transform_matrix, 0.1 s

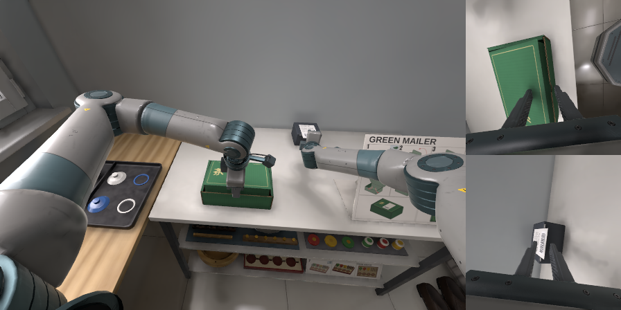R 953 -50 85, 94 2 -34, -33 -8 -94, 30. L 542 168 110, 26 8 -96, -93 -26 -27, 53. Base. Head 20 41. Camera 136 30 628, 70 26 -66, 35 -94 0
right matrix: 0.045 -0.334 0.941 0.953 -0.996 -0.082 0.018 -0.050 0.071 -0.939 -0.337 0.085; gripper: 0.030
left matrix: 0.270 -0.927 0.260 0.542 -0.963 -0.257 0.082 0.168 -0.009 -0.273 -0.962 0.110; gripper: 0.053
base: 0.000 0.000 0.000
head: 0.356 0.717

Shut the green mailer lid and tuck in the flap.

right matrix: 0.044 -0.333 0.942 0.964 -0.997 -0.081 0.018 -0.050 0.071 -0.939 -0.336 0.084
left matrix: 0.268 -0.963 -0.001 0.542 -0.963 -0.268 0.003 0.167 -0.003 0.000 -1.000 0.104
